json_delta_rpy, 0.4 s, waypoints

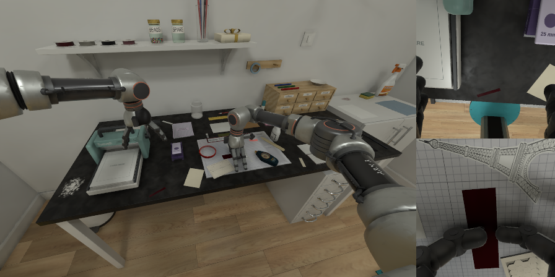R 669 -267 3, 0 0 -100, -100 -4 0, 8, tips 0 -8 128, 23 100 132, 0 18 130, -23 100 131. L 665 130 180, 0 0 -100, 0 -100 0, 126, tips 0 76 145, 23 -74 147, 0 -74 147, -23 -74 147. Camera 133 -18 573, 77 -17 -62, -21 -98 0

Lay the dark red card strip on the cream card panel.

{"right": {"position": {"x": 1.8, "y": -0.7, "z": 9.4}, "rotation": {"roll": 0.1, "pitch": -0.8, "yaw": 0.0}, "grip": 0.13, "thumb": {"thumb_x": 0.0, "thumb_y": -10.1, "thumb_z": 1.6}, "index": {"index_x": 0.0, "index_y": -1.0, "index_z": 0.8}, "middle": {"middle_x": 0.0, "middle_y": 3.6, "middle_z": 0.6}, "ring": {"ring_x": 0.0, "ring_y": -1.8, "ring_z": 1.4}}, "left": {"position": {"x": 1.0, "y": -0.2, "z": -0.7}, "rotation": {"roll": 0.1, "pitch": 0.1, "yaw": 0.0}}}
